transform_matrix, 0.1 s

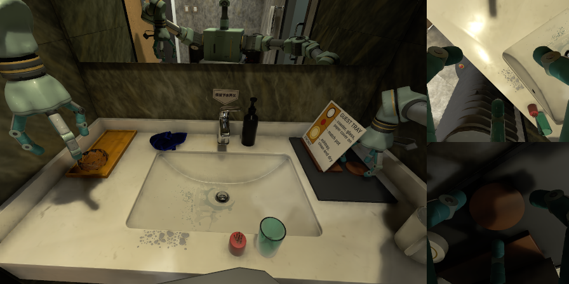R 514 -622 39, 0 0 -100, -28 96 0, 80, tips 0 -48 147, 41 24 147, -41 24 147. L 498 247 253, 0 0 -100, 94 -33 0, 88, tips 0 52 147, 45 -26 147, -45 -26 147. Base. Head -10 36. Camera 112 -17 503, 79 -14 -59, -17 -98 0
right matrix: -0.959 -0.282 -0.004 0.514 -0.282 0.959 0.000 -0.622 0.004 0.001 -1.000 0.039; gripper: 0.080; thumb: 0.000 -0.048 0.147; index: 0.041 0.024 0.147; middle: -0.041 0.024 0.147
left matrix: 0.331 0.944 -0.003 0.498 0.944 -0.331 -0.003 0.247 -0.004 -0.002 -1.000 0.253; gripper: 0.088; thumb: 0.000 0.052 0.147; index: 0.045 -0.026 0.147; middle: -0.045 -0.026 0.147
base: 0.000 0.000 0.000
head: -0.174 0.628

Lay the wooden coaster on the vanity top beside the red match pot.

right matrix: -0.952 -0.307 0.004 0.515 -0.307 0.952 0.000 -0.623 -0.003 -0.001 -1.000 0.032; index: 0.042 0.024 0.147; middle: -0.042 0.024 0.147
left matrix: 0.331 0.944 -0.003 0.498 0.944 -0.331 -0.005 0.248 -0.006 -0.001 -1.000 0.253; middle: -0.046 -0.026 0.147
